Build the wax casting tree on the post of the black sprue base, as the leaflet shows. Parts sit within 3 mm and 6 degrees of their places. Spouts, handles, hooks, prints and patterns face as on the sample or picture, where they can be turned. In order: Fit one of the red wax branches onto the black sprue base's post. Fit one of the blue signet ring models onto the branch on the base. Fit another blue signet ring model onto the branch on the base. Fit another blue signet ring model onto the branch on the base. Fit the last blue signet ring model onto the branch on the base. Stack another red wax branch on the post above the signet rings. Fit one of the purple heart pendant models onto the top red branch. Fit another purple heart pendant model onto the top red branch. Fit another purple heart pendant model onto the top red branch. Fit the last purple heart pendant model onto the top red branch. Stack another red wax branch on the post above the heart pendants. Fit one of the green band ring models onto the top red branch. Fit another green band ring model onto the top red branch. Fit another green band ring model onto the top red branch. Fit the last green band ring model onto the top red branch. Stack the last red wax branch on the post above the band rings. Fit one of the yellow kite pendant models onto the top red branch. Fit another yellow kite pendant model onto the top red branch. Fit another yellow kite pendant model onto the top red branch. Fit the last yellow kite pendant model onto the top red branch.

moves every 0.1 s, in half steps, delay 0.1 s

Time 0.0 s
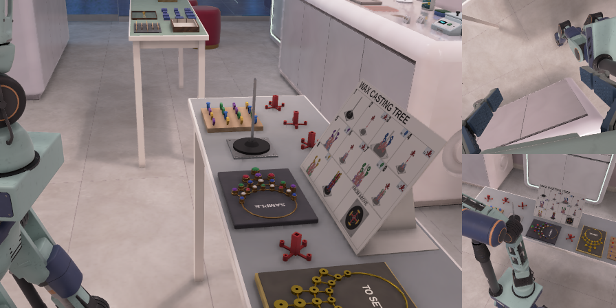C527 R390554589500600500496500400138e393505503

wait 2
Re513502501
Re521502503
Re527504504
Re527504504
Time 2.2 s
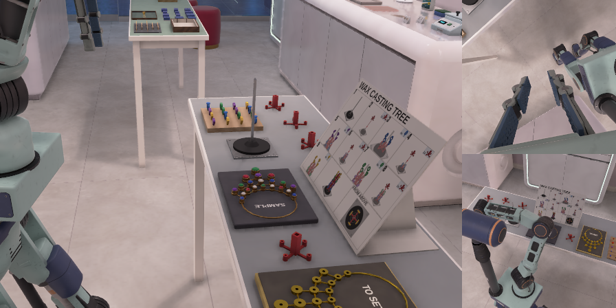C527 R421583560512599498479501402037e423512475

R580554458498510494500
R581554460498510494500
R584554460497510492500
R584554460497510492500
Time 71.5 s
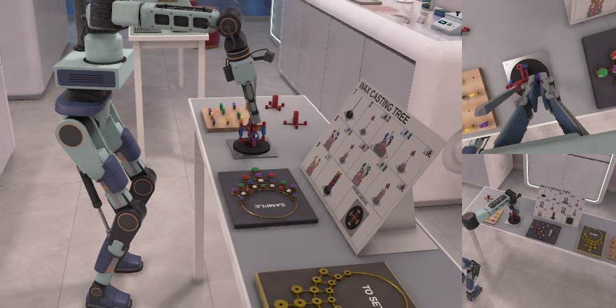C527 R522640590528596506516501401007e418573607

R500486500
R500488500498500501500
R501492502497500502500
hold
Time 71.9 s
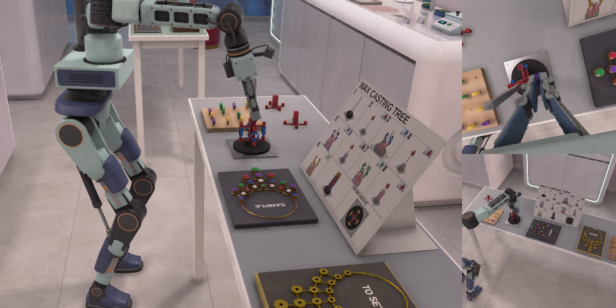C527 R522638590528596505515500401007e418571608

R500500500
hold
hold
R500504500501498497500
R497506499501498494500
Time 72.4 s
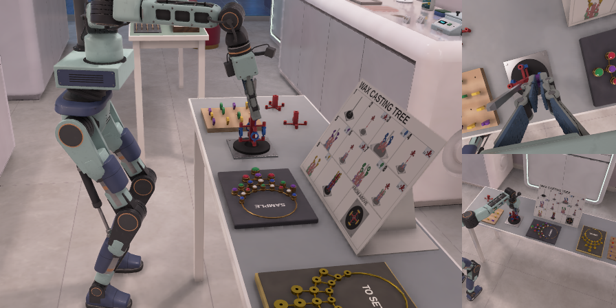C527 R522638590527596504516500401007e418571608

R497508499
R500506500
R500510500
R500512500
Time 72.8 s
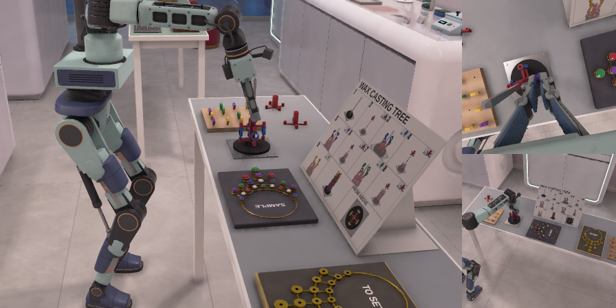C527 R522639591530595505516500401007e416572607

R500510500
R500504500
hold
hold
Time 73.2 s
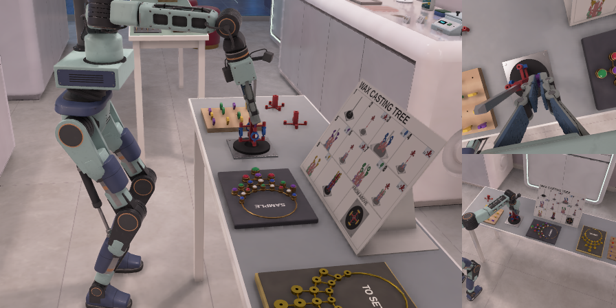C527 R522641590529595505516500401007e416573607

R500500500500500500508
hold
hold
hold
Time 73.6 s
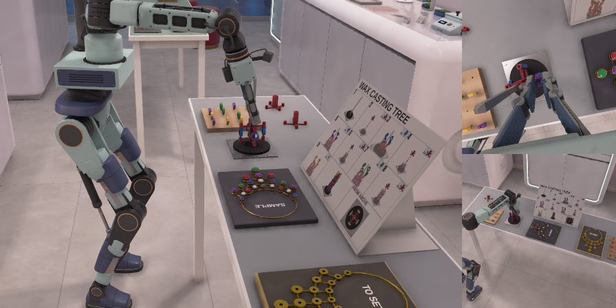C527 R522641590529595505516500401015e416573607

hold
hold
hold
hold
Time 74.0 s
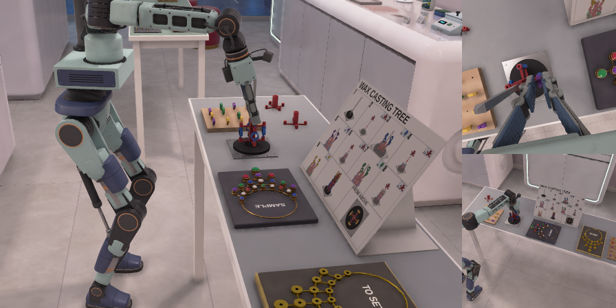C527 R522641590529595505516500401015e416573607

hold
hold
hold
hold
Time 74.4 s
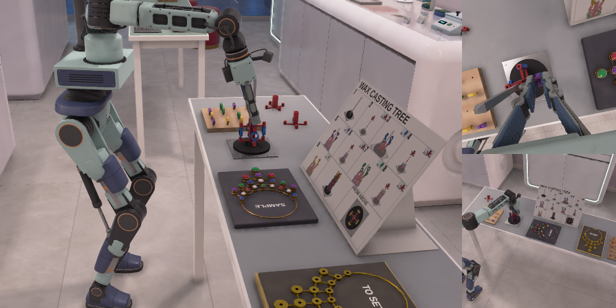C527 R522641590529595505516500401015e416573607

hold
hold
hold
hold
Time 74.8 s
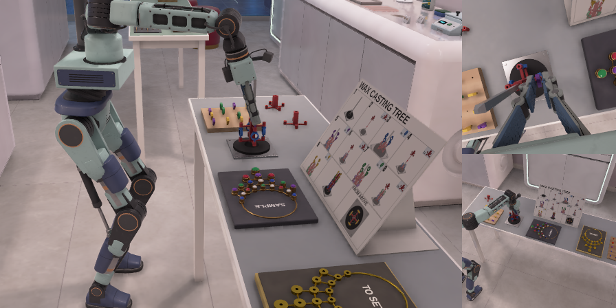C527 R522641590529595505516500401015e416573607

R497492499
R494482499
R492468498e493490500
R486460500500502500500e486486500
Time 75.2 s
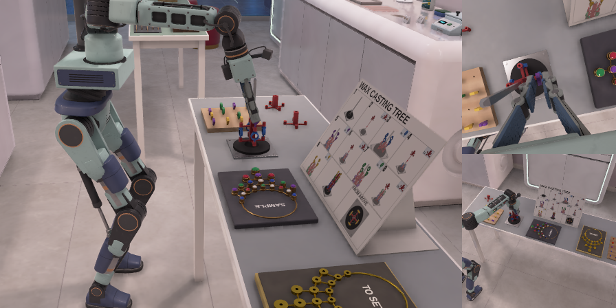C527 R521639590530595505516500401015e416572607

R467470512500514500500e463474499
R451484528500528500500e444462499
R448500545500534500500e442458503
R451514557501538502506e450460507
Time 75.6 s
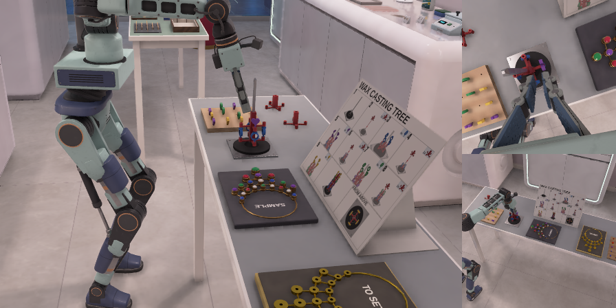C527 R512633596530595499499499400015e405564607

R461522567501538502500e466462511
R472522572501538502500e486460514
R484520576503538501500e505458518
R490520579503540501500e519460521
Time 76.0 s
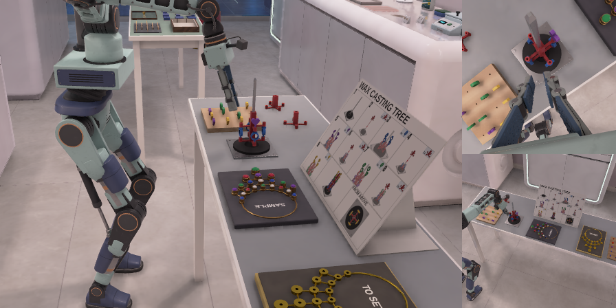C527 R506638611529595491471500404021e400555610

R496518580501540502500e533462524
R500518579501538502500e547464526
R507514578501538502500e552468527
R508514579503540501500e562474531
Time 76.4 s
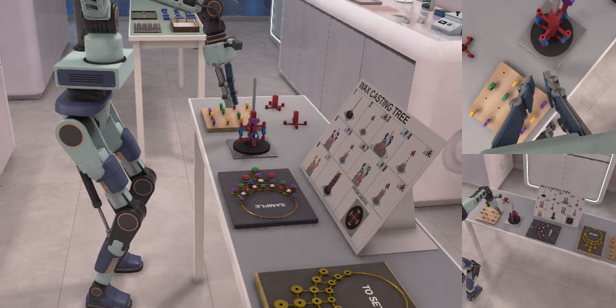C527 R506641628524596483445500417021e410547616

R509514581503538501500e563478532
R509514578501538502500e568484533
R512514579500538500500e572488536
R512514579500540500500e572492538
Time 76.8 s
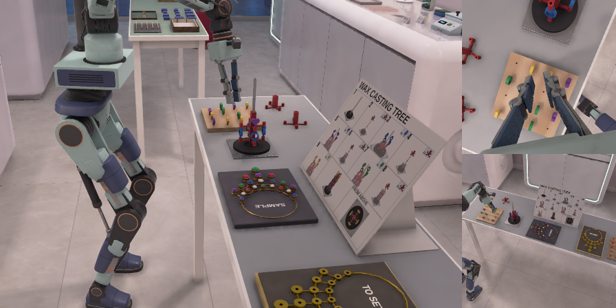C527 R508645646519596478423500436021e425543624

R508514577503538501500e567498539
R507514578503538501500e566502540
R503516580502540499500e568504543
R500520579500538500500e566508545
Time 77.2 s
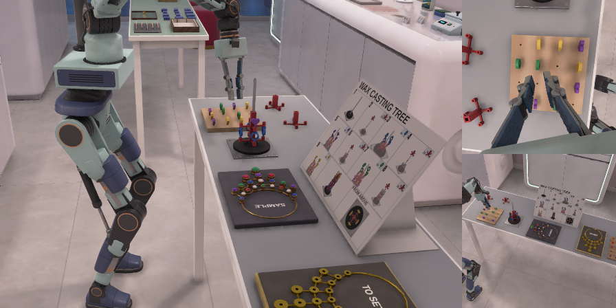C527 R510647661512596475410500457021e436542631

R497524574500538500500e561512544
R496528565502536499500e553516539
R497534536503522501500e535520520
R501540504e520522501
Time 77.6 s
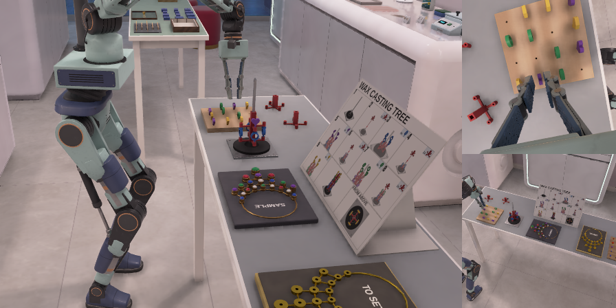C527 R509654676505596473401500484021e451546641

R501534490e509518492
R500524493e506514494
R501512497e501506497
Re500502500
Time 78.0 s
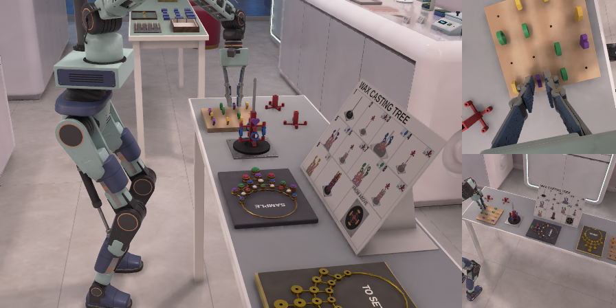C527 R510660674504596473401500484021e452549640

R500500500
hold
R500500500499500498487
hold
hold
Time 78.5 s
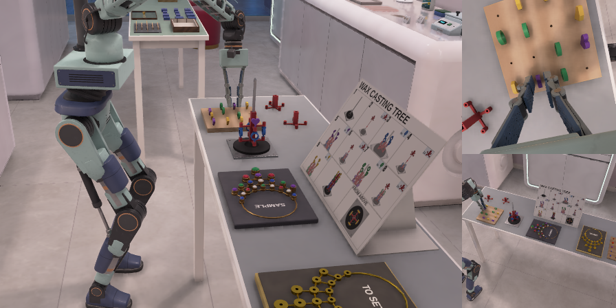C527 R509660674505596473401501484021e452548640

hold
hold
hold
hold
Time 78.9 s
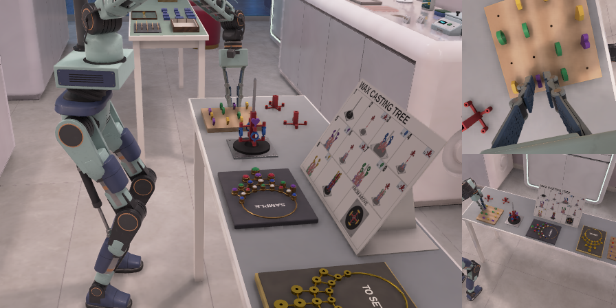C527 R510660675505596473401501484012e452548640

hold
R500496500
R500474500
R503452493e481478496
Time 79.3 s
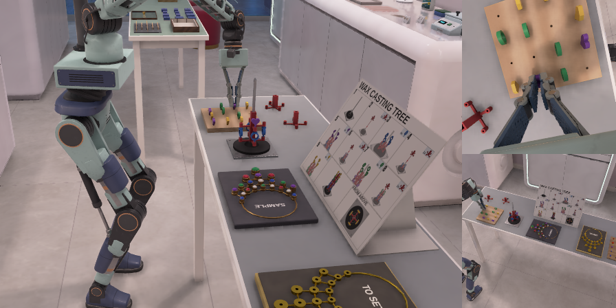C527 R510660674505596473401501484007e452548640

R511444466e469480487
R522448432e463484477
R529456411501500502500e464492471
R531466402e468502471
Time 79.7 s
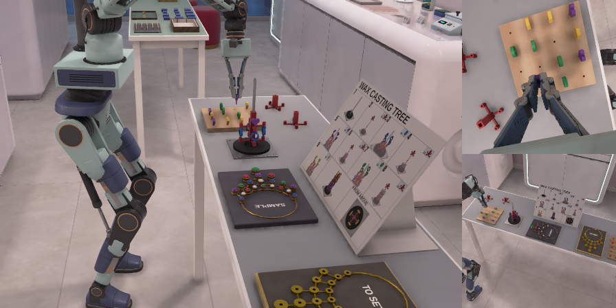C527 R513647665505596473401501484007e444543636

R530476398e474508472
R532478397e478510474
R533478396e484514477
R534478397e489516481
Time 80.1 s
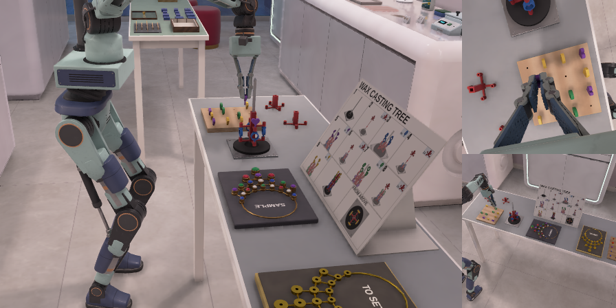C527 R520641642505596474401500484007e439546630

R534478397e493518483
R534478397e500522486
R531482395e504526485
R528490399499500498500e508528487
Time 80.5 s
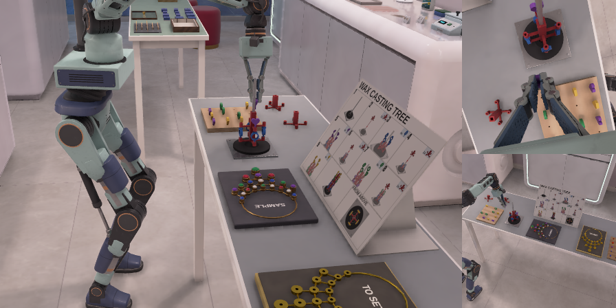C527 R527637620504596474401500484007e439551626

R522500411e509528489
R512508429e508526490
R506510459
R503508486
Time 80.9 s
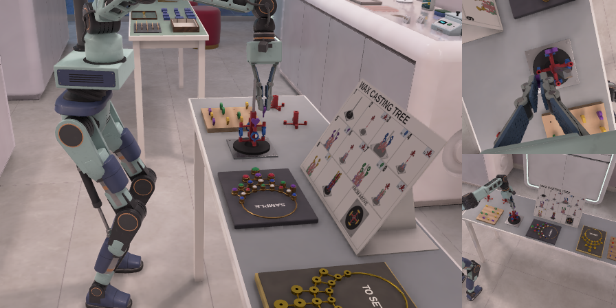C527 R530637602504596474401500484007e441557624

hold
hold
hold
hold
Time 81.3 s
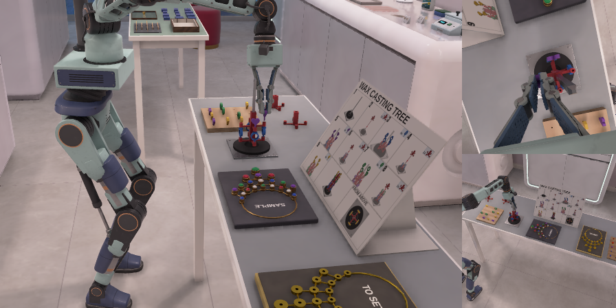C527 R530638602505596473401500484007e441557624

R500504500499500498500
R500508500499500496500
R500508500
R500506500
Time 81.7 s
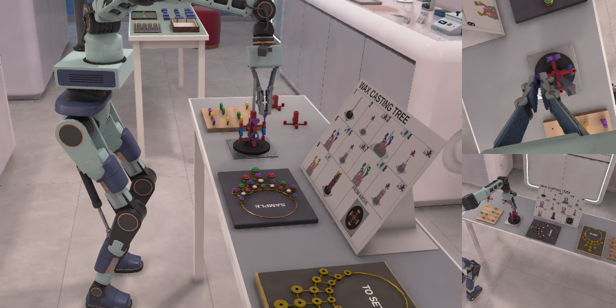C527 R530639601507596473401502484007e439557623

R501510502
R501514502
hold
hold
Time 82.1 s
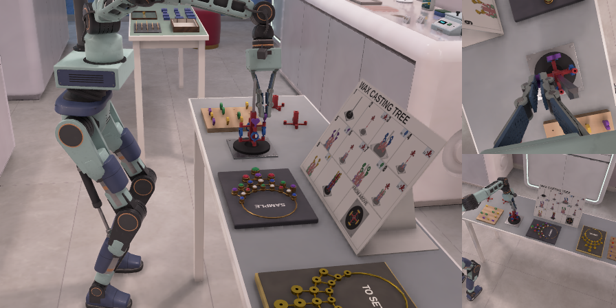C527 R531641602507596473401502484007e440557623

hold
R500500500500500500508
hold
hold
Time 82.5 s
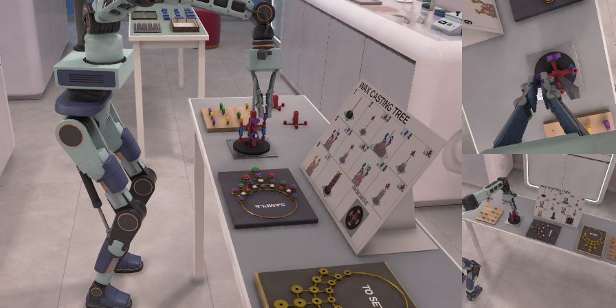C527 R531641602507596473401502484014e440557623

hold
hold
hold
hold
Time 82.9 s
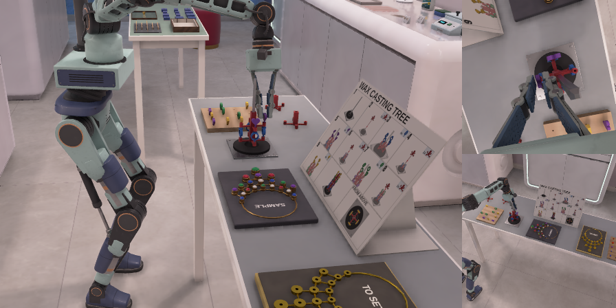C527 R531641602507596473401502484015e440557623

hold
hold
hold
R501492502
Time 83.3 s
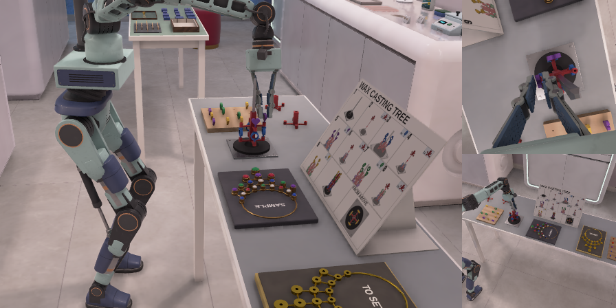C527 R531641602507596473401502484015e440557623

R499482506
R497468509
R493462514
R477476537e479472502
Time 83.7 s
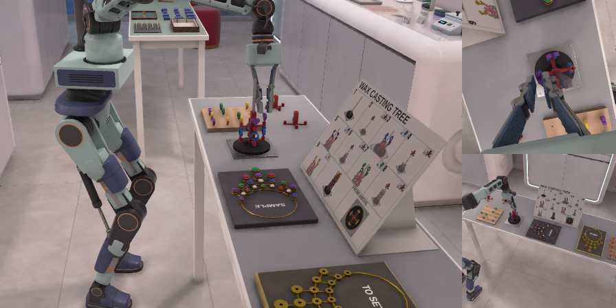C527 R530636603507596473401502484015e439555624

R455500562e466468496
R437520571e459466496
R427534571499500503505e459470496
R421542565e459474496
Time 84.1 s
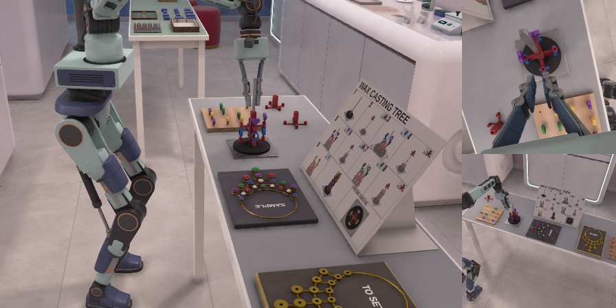C527 R518638618507596472401502484015e430546624

R419542559e459476496
R415542557502500503500e463478499
R417542559e469480501
R425540558e478484503
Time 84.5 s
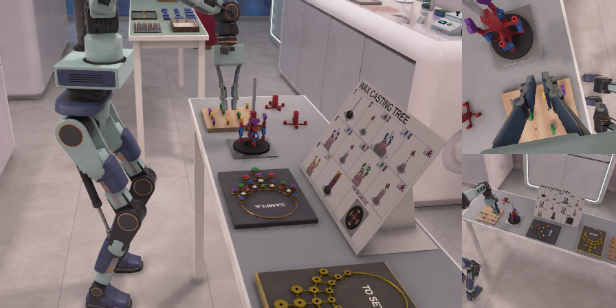C527 R500648631506596472401501483018e422541624

R441540549e491492501
R466542525e505508497
R491542501e512522489
R502536492
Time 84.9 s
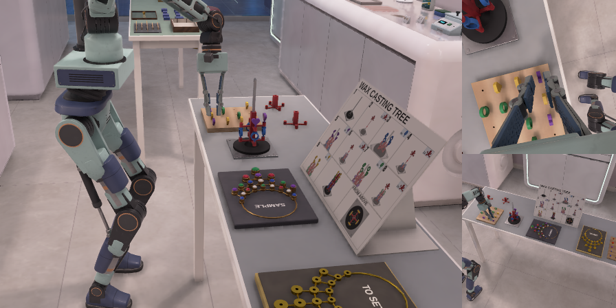C527 R492655637506596472401501483020e421540624

R502524492
R502512496
hold
R500500500
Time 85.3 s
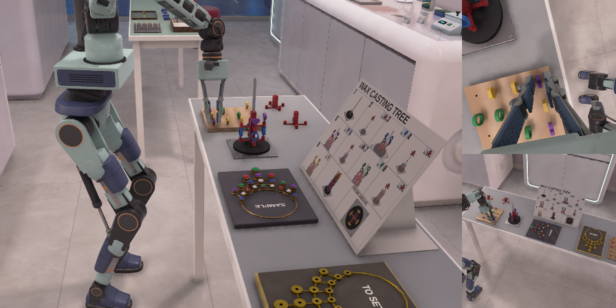C527 R492660636505596473401501484020e423544622

hold
R500500500500500500488
hold
hold
hold
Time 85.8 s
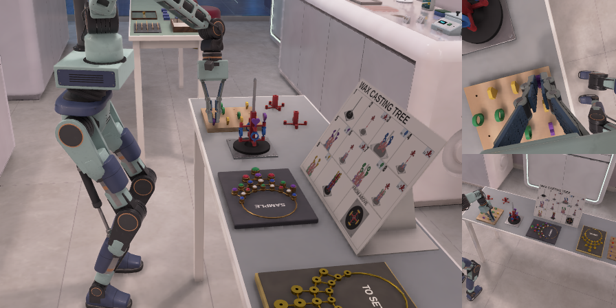C527 R492660636505596473401501483007e423544622

R500500500500500500497
hold
R500494500
R500474500
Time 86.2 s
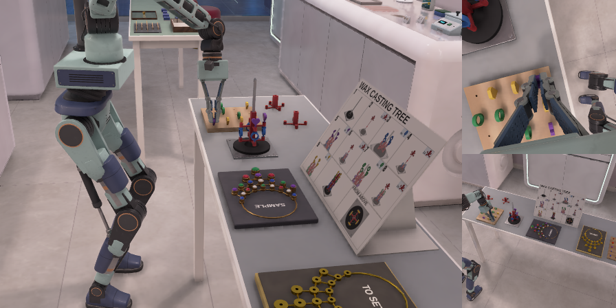C527 R492659636505596473401501483006e423544623

R502452496
R514446474e478482503
R527450448e481498493
R537458429e489508491
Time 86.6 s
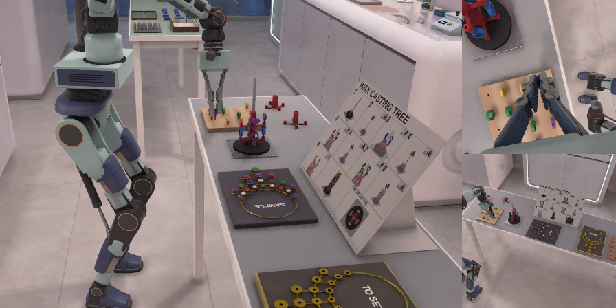C527 R495649630505596473401501483006e419540623

R541462424e496512491
R544464422e503514491
R544464422e507514493
R544466422e512516492
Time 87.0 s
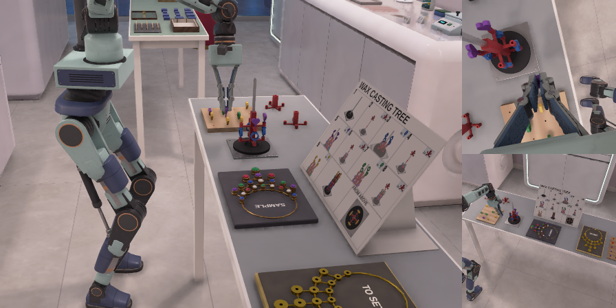C527 R503642616505596473401500484006e419542622

R543472428e516520492
R540486437e520524494
R534498450
R520504472
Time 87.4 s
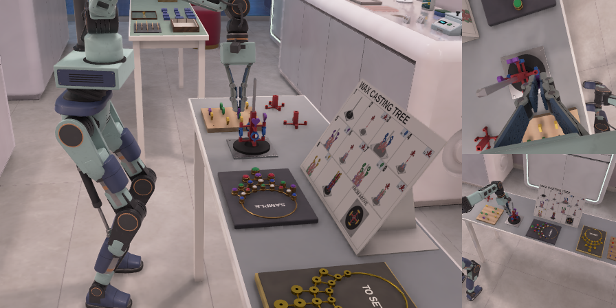C527 R512637601505596473401500484006e423547620

R506506491498500497500
hold
hold
hold
